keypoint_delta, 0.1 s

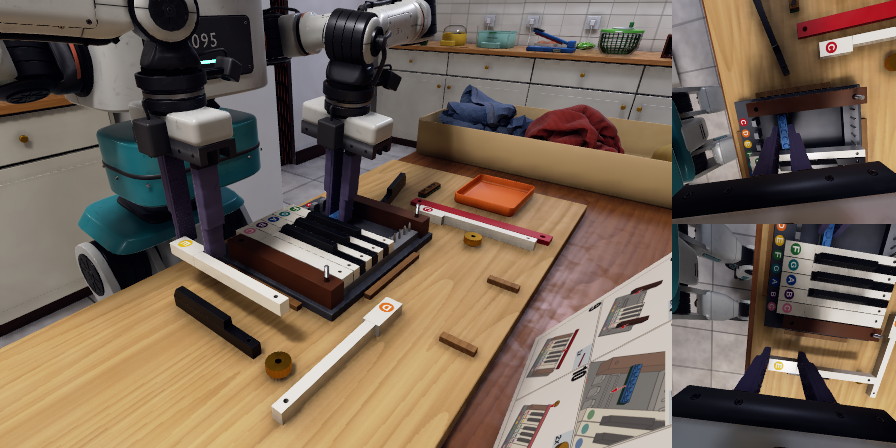R -172 261 457, 0 100 0, 78 1 -63, 49. L 4 292 605, -7 99 11, 78 12 -62, 15. Base. Camera 1145, 0 46 89, 100 0 0

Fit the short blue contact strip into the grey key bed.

R500500500505500496495500504 L500503499497499502505500496 B500500500
